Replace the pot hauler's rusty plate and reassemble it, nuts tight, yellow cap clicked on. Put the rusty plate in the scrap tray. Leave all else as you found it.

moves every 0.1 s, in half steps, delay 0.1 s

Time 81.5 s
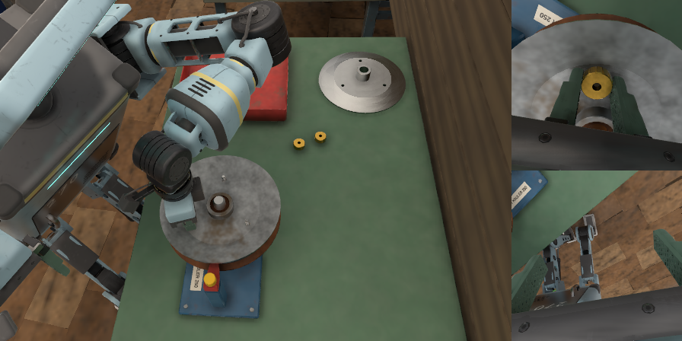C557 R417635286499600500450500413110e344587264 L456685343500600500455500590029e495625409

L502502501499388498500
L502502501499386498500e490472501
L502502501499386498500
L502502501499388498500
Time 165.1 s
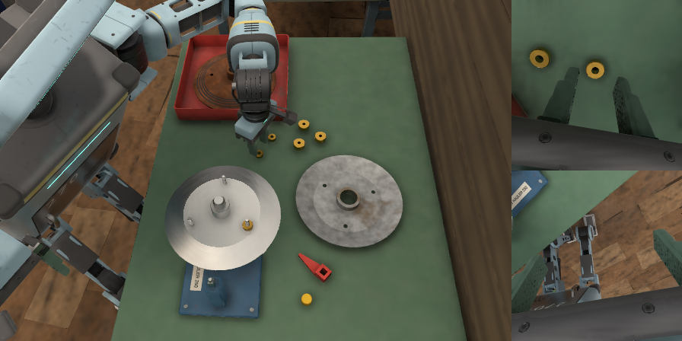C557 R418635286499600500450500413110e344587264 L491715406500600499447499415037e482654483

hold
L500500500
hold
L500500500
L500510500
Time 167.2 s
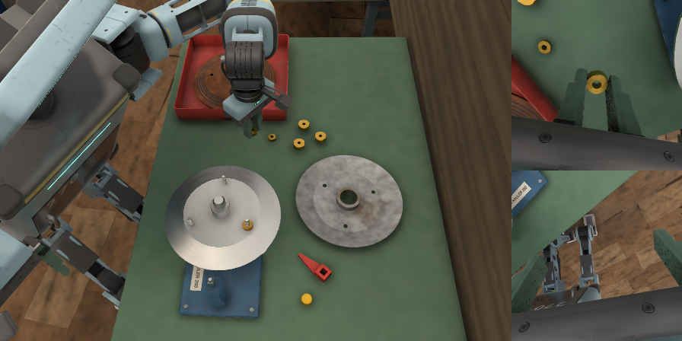C557 R417635286499600500450500413110e344587264 L486684398501600499427500431020e489644473

L453452410500526500500
L451474402500524500500e543470383
L450490400500522500500e534474382
L457498417500518500500
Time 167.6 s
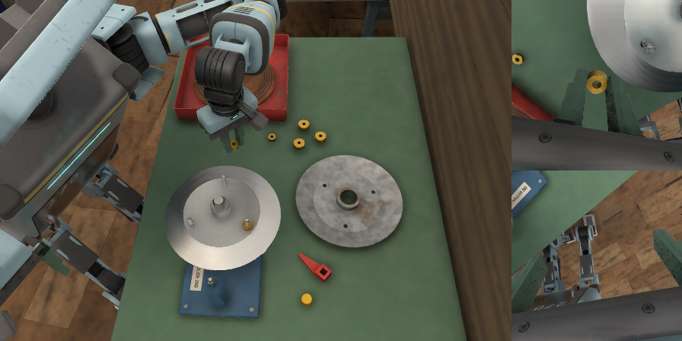C557 R418635286499600500451500413110e344587264 L476676377501600500416501446020e498638449

L467498439500512500500
L484498467498506501500
hold
hold
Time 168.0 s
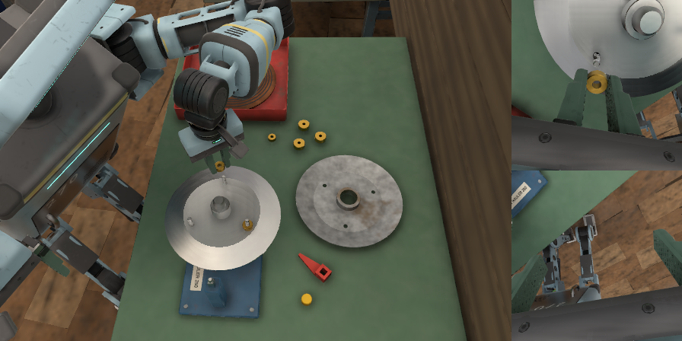C557 R417635286499600500451500413110e344587264 L472676368501600500413500451020e500637438

hold
L503518497
L505536494
L505540494
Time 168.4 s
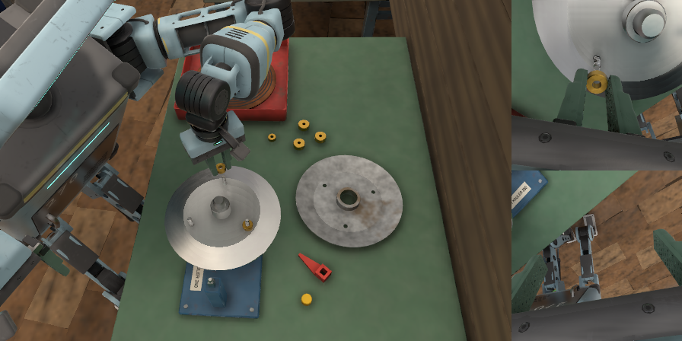C557 R417635286499600500450500413110e344587264 L472680368500600500413500451020e500639438

L501534498
L500520500
hold
hold
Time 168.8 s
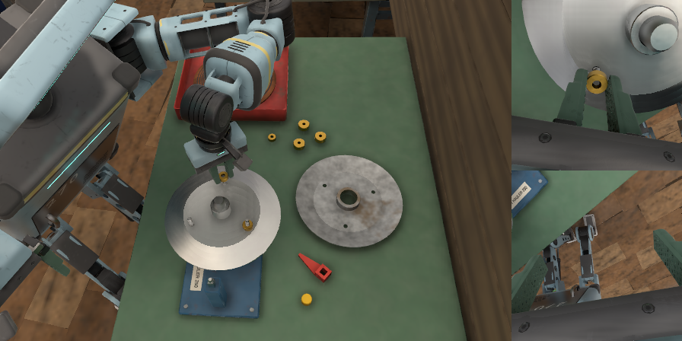C557 R417635286499600500450500413110e344587264 L473685368501600499413500451020e501642438

hold
L500524500
L500544500
L499536502
L500512500500500500513
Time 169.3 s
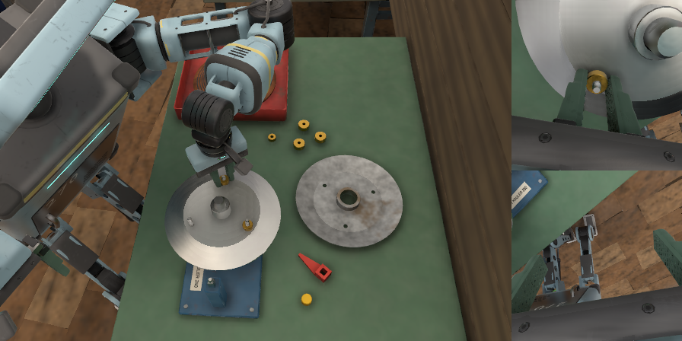C557 R418635286499600500450500413110e344587264 L473691368501600500413500451020e501645439

hold
hold
hold
L500494500
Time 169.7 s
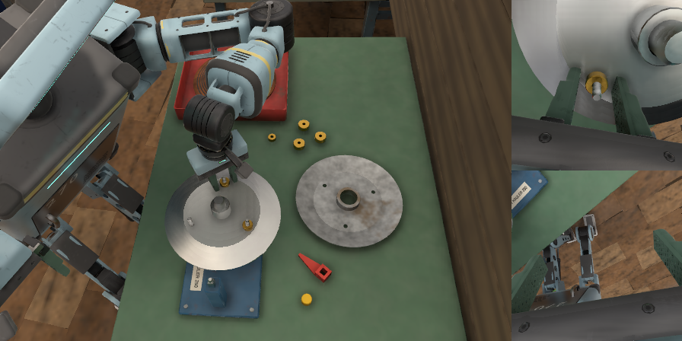C557 R418635286499600500451500413110e344587264 L473691368501600500413500451033e501645439

L500470500e500480500
Re500500500 L504446505500498500503e497464505
L515440531500488500500
L532450561500478500500
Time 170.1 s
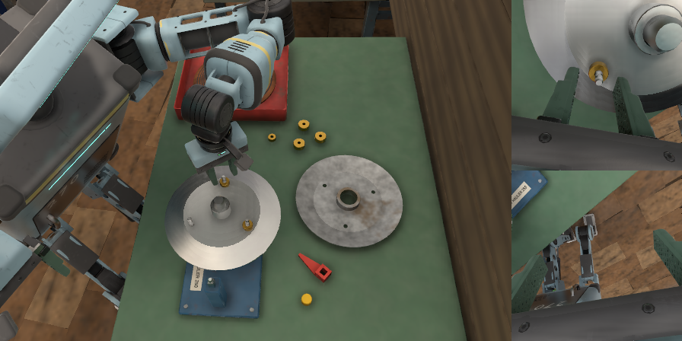C557 R417635286500600500451500413110e344587264 L474682370501600500415500448036e500640442

L547476588501474502500
L557490602500474500500
L558504606500474500500
L556512607500472500500
